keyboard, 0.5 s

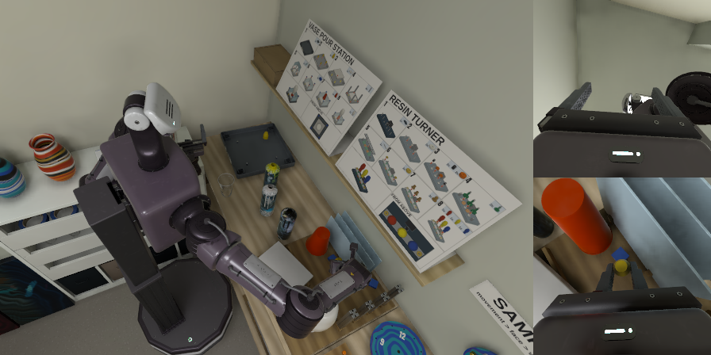R 388 1101 475, 4 82 57, 100 0 -7, 29. L -222 745 793, 0 -100 0, -94 0 -33, 110. Base. Camera 1174, 7 78 63, 100 -9 0

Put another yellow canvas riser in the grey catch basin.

R> a65 r99 w55 e1 l1 x29
